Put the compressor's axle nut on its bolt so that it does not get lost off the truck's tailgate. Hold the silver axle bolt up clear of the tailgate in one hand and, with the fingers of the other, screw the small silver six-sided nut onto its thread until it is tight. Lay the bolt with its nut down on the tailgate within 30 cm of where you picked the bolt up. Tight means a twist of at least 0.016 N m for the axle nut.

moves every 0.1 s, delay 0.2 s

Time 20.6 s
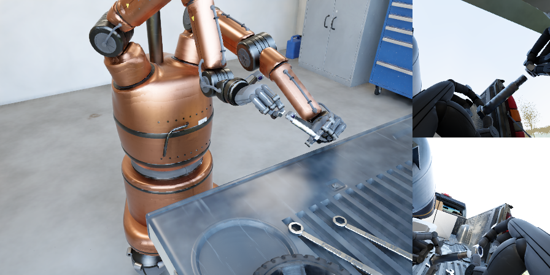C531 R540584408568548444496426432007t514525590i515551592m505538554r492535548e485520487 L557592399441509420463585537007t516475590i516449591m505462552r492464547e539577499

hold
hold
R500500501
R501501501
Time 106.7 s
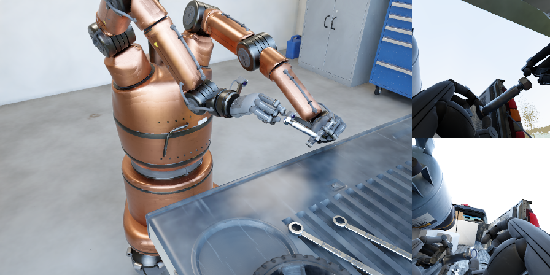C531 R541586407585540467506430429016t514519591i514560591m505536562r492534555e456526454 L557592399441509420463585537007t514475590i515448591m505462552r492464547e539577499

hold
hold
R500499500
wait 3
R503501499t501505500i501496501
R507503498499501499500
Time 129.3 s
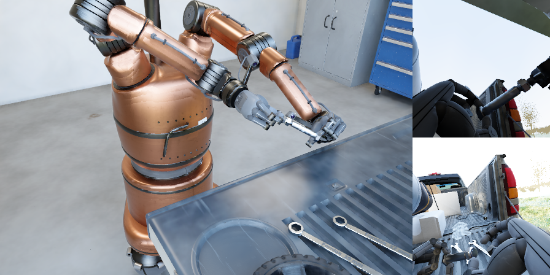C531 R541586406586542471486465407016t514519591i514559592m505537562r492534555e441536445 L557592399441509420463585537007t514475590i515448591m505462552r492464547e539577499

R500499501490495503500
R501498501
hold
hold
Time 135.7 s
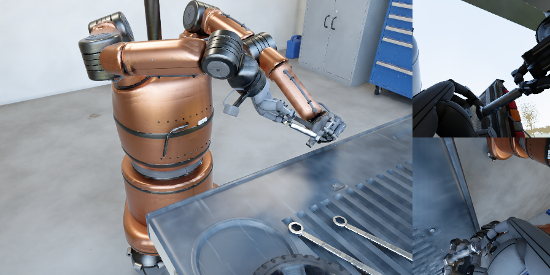C531 R546588408586540470497564577008t513524590i515551591m506538553r492537547e442560439 L557592399441509420463585537007t513475590i515449591m505462552r492464547e539577499

Rm500499506r500498506
Rm500500505r500499505 Lt503490496
Rm500500504
Rr500500502
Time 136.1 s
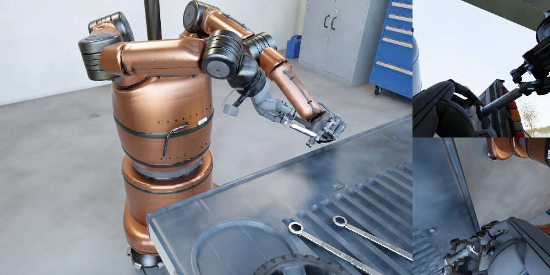C531 R546588408586540470497564577016t513519591i514559592m506536558r492534551e442560439 L557592399441509420463585537007t513475590i515449591m505462552r492464547e539577499

hold
Rr500500501
Rt499494500i499506500
R500497501t499493500i499508500
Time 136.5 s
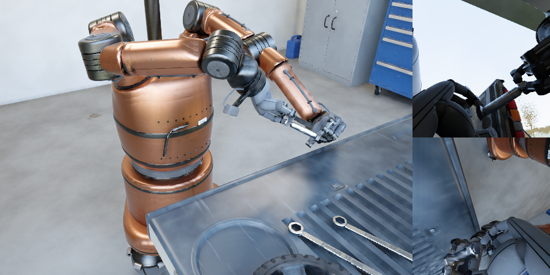C531 R546588408586540470497564577016t514519590i514559592m505536562r492534555e442560439 L557592399441509420463585537007t514475590i515449591m505462552r492464547e539577499

R500495502
R496493503
R489492505
R476488508
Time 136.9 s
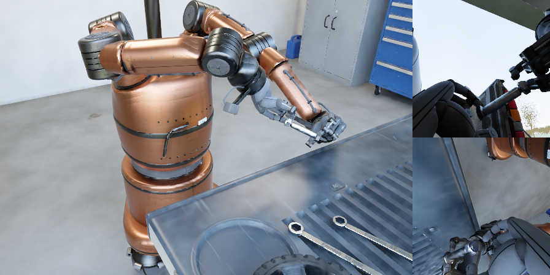C531 R546586409586540470497564576026t513513590i513566592m505536562r492534555e442560439 L557592399441509420463585537007t514475590i515449591m505462552r492464547e539577499

R465484509501501500500 L499500500501500500500
R459486500503505499500 L499502500505499498500
R459490489506508498500 L498504500510498497500
R460493483507510498500 L498506500516497495500
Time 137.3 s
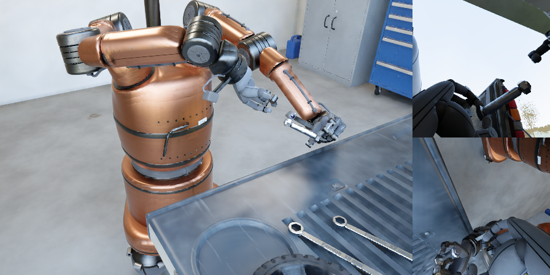C531 R534581411586540468499564577027t513512590i513567592m505536562r492534555e431556438 L557593399441511420463585538007t514475590i515449591m505462552r492464547e538577499

R459494481507511499500 L497509500521496494500
R460494481507511499500 L497510500523496494500
R460493481507511498500 L496510499523496494500
R460493481507511498500 L497510498522496493500
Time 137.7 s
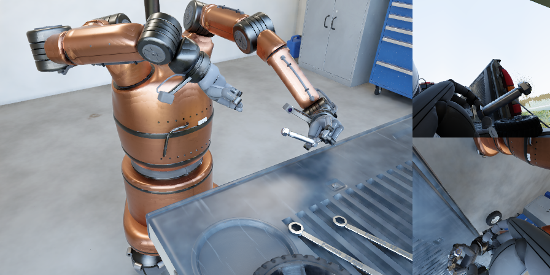C531 R516578404581542459512556582027t513512590i513567592m505536562r492534555e415555439 L556597399446535423467575557007t514475590i515449591m505462552r492464547e535563496

R460493481507511498500 L497510498522496493500
R462494482507510498500 L497511499523496493500
R466494484506509499500e480503507 L497511499523496494500
R473496487505507499500 L496511498523496494500
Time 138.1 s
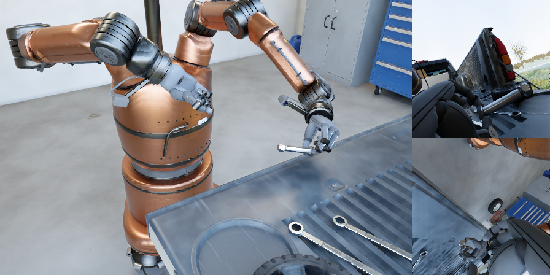C531 R499575395575544451528546584027t513512590i513567592m505536562r492534555e402555442 L555603398456563437470556577007t514475590i515449591m505462552r492464547e528551495

R482497490503505499500 L496511497522496493500
R491498495502503500500 L497511497522496493500
L497512497521496494500
L498516498515497495500
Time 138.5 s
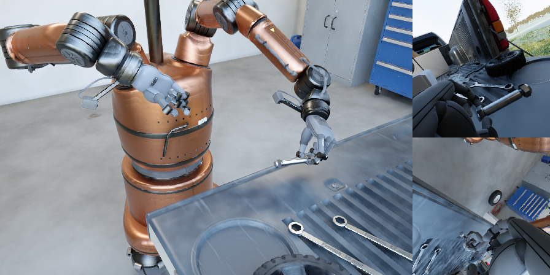C531 R488574390571546447537540584027t513512590i513567592m505536562r492534555e395556444 L553609398466585460470531590007t514475590i515449591m505462552r492464547e521547493

L499521499509498497500
L500520500504499499500
L500515501
L499508501
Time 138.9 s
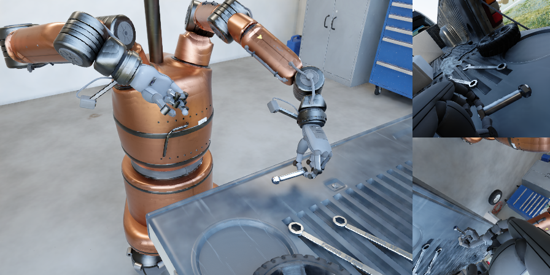C531 R488574390571547447537540584027t513512590i513567592m505536562r492534555e395555444 L553617398473593476467515593007t515475590i515449591m505462552r492464547e517553491

hold
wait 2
L500500500
L500502500
L500504501
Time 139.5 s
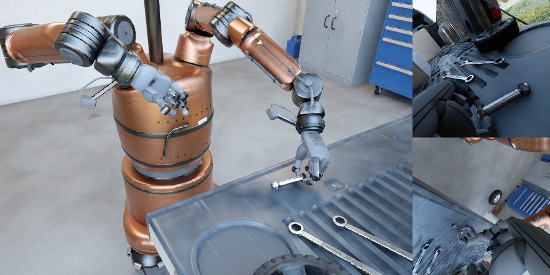C531 R488574390571547447537540584027t513512590i513567592m505536562r492534555e395555444 L553620398473593476467514593007t515475590i515449591m505462552r492464547e517555490

L500504501
L500504501
L500505500
L500499500
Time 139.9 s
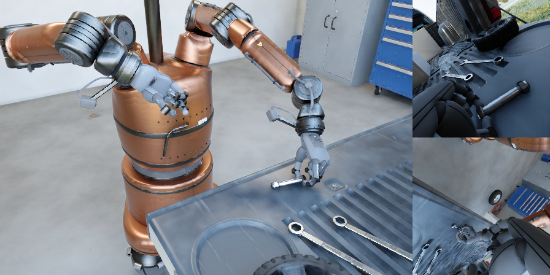C531 R488574390571547447537540584027t513512590i513567592m505536562r492534555e395555444 L553621398473593476467514593007t515475590i515449591m505462552r492464547e517556490

hold
hold
hold
hold
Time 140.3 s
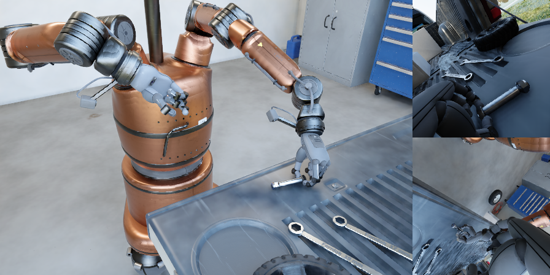C531 R488574390571547447537540584027t513512590i513567592m505536562r492534555e395555444 L553622398473593476467514593007t515475590i515449591m505462552r492464547e518556490

hold
Lt501494498i501505497
Lt500499500i500501500
Lt500502500i500498500
Lt500505501i500497500
Lt499510499i499490499m500500502r500501502
